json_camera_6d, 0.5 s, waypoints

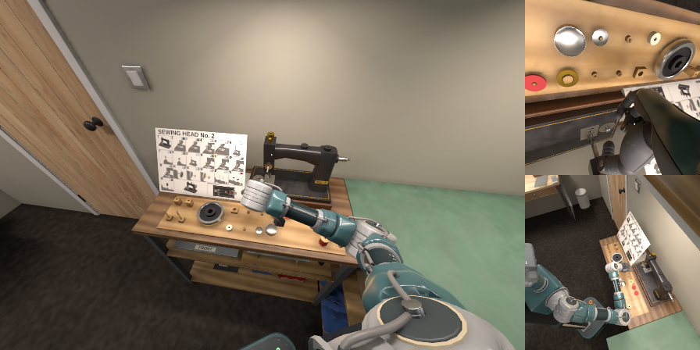R 6 63 688, 40 -33 85, -63 57 52, 23, tips 17 21 106, 17 73 108, 7 44 74, -10 41 66, -21 39 59. Base. Head -21 44. Camera 653, 0 -72 -69
{"arm": {"position": [0.006, 0.063, 0.688], "rotation": [0.661, 0.750, -0.022, -0.633, 0.574, 0.519], "gripper": 0.023, "thumb": [0.017, 0.021, 0.106], "index": [0.017, 0.073, 0.108], "middle": [0.007, 0.044, 0.074], "ring": [-0.010, 0.041, 0.066], "little": [-0.021, 0.039, 0.059]}, "base": [0.000, 0.000, 0.000], "head": [-0.360, 0.762]}

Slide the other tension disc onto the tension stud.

{"arm": {"position": [-0.002, 0.119, 0.682], "rotation": [0.158, 0.967, -0.201, -0.894, 0.227, 0.387], "gripper": 0.023, "thumb": [0.016, 0.021, 0.107], "index": [0.016, 0.073, 0.108], "middle": [0.007, 0.044, 0.074], "ring": [-0.010, 0.041, 0.065], "little": [-0.021, 0.039, 0.059]}, "base": [0.000, 0.000, 0.000], "head": [-0.360, 0.762]}
